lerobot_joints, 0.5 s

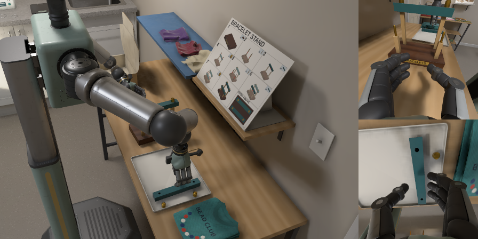R joints 89 64 -123 118 -60 -16 -131, 379 -337 84, 0 -1 -100, 1 -100 1, 40, tips 0 -30 145, 23 28 147, 0 28 146, -23 28 147. L joints 15 69 -65 92 -13 49 118, 386 231 90, 20 -94 -26, -98 -21 0, 36, tips 0 28 144, 23 -26 147, 0 -26 146, -23 -26 146. Torso joints 845. Base. Camera -21 -1181 1113, 33 72 -61, 92 -39 3
{"right_j1.pos": 88.7, "right_j2.pos": 64.5, "right_j3.pos": -122.9, "right_j4.pos": 118.0, "right_j5.pos": -59.6, "right_j6.pos": -16.1, "right_j7.pos": -130.9, "right_grip.pos": 32, "right_thumb_x.pos": 0.0, "right_thumb_y.pos": -30.1, "right_thumb_z.pos": 144.9, "right_index_x.pos": 23.0, "right_index_y.pos": 27.8, "right_index_z.pos": 146.6, "right_middle_x.pos": 0.0, "right_middle_y.pos": 27.8, "right_middle_z.pos": 146.5, "right_ring_x.pos": -23.0, "right_ring_y.pos": 28.0, "right_ring_z.pos": 146.6, "left_j1.pos": 15.3, "left_j2.pos": 69.4, "left_j3.pos": -64.9, "left_j4.pos": 92.1, "left_j5.pos": -12.9, "left_j6.pos": 49.0, "left_j7.pos": 117.8, "left_grip.pos": 29, "left_thumb_x.pos": 0.0, "left_thumb_y.pos": 27.9, "left_thumb_z.pos": 144.4, "left_index_x.pos": 23.0, "left_index_y.pos": -26.0, "left_index_z.pos": 146.5, "left_middle_x.pos": 0.0, "left_middle_y.pos": -25.8, "left_middle_z.pos": 146.4, "left_ring_x.pos": -23.0, "left_ring_y.pos": -25.9, "left_ring_z.pos": 146.5, "t1.pos": 845.3, "forward.pos": 0.0, "left.pos": 0.0, "turn_left.pos": 0.0}

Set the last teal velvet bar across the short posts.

{"right_j1.pos": 84.0, "right_j2.pos": 62.9, "right_j3.pos": -123.8, "right_j4.pos": 114.0, "right_j5.pos": -54.2, "right_j6.pos": -17.8, "right_j7.pos": -135.3, "right_grip.pos": 32, "right_thumb_x.pos": 0.0, "right_thumb_y.pos": -30.3, "right_thumb_z.pos": 144.9, "right_index_x.pos": 23.0, "right_index_y.pos": 27.5, "right_index_z.pos": 146.7, "right_middle_x.pos": 0.0, "right_middle_y.pos": 27.6, "right_middle_z.pos": 146.8, "right_ring_x.pos": -23.0, "right_ring_y.pos": 28.2, "right_ring_z.pos": 147.0, "left_j1.pos": 15.3, "left_j2.pos": 69.4, "left_j3.pos": -64.9, "left_j4.pos": 92.1, "left_j5.pos": -12.9, "left_j6.pos": 49.0, "left_j7.pos": 117.8, "left_grip.pos": 29, "left_thumb_x.pos": 0.0, "left_thumb_y.pos": 28.7, "left_thumb_z.pos": 144.1, "left_index_x.pos": 23.0, "left_index_y.pos": -26.1, "left_index_z.pos": 146.5, "left_middle_x.pos": 0.0, "left_middle_y.pos": -25.6, "left_middle_z.pos": 146.3, "left_ring_x.pos": -23.0, "left_ring_y.pos": -25.6, "left_ring_z.pos": 146.4, "t1.pos": 845.3, "forward.pos": 0.0, "left.pos": 0.1, "turn_left.pos": 0.0}
